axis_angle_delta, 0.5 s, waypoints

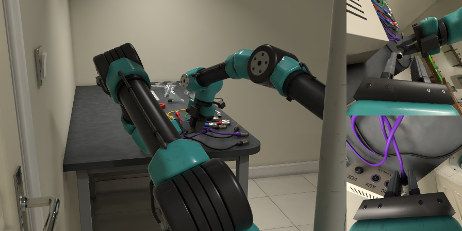R 856 -46 72, 17 21 -96, -82 -51 -26, 18. L 806 21 89, 62 -78 -10, -56 -52 64, 36. Camera -555 403 535, 93 -24 -27, -25 -97 -2

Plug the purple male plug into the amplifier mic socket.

right position: 1.6 1.5 -1.0; rotation: -0.07 -0.29 -0.95 26.9; gripper: 0.0
left position: -2.6 8.4 6.0; rotation: -0.49 -0.40 -0.77 0.1
